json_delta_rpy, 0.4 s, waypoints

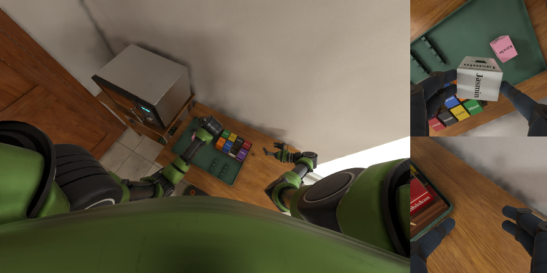R 454 -403 104, 66 30 -69, 42 -91 0, 66, tips 0 -42 145, 12 41 146, -12 41 146. L 460 36 222, 0 1 -100, 88 48 0, 56, tips 0 37 145, 12 -36 146, -12 -36 147. Base. Head 5 66. Camera 92 3 1017, 40 4 -91, 9 -100 0

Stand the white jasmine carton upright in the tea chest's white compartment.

{"right": {"position": {"x": 0.1, "y": 0.2, "z": 0.1}, "grip": 0.53, "thumb": {"thumb_x": 0.0, "thumb_y": 0.5, "thumb_z": 0.0}, "index": {"index_x": 0.0, "index_y": 0.3, "index_z": 0.0}, "middle": {"middle_x": 0.0, "middle_y": -0.4, "middle_z": 0.1}}, "left": {"position": {"x": -18.8, "y": -116.8, "z": -0.1}, "rotation": {"roll": -0.4, "pitch": -0.1, "yaw": -30.4}, "grip": 0.33, "thumb": {"thumb_x": 0.0, "thumb_y": -5.1, "thumb_z": -0.6}, "index": {"index_x": 0.0, "index_y": 3.3, "index_z": -1.0}, "middle": {"middle_x": 0.0, "middle_y": 3.3, "middle_z": -1.0}}}
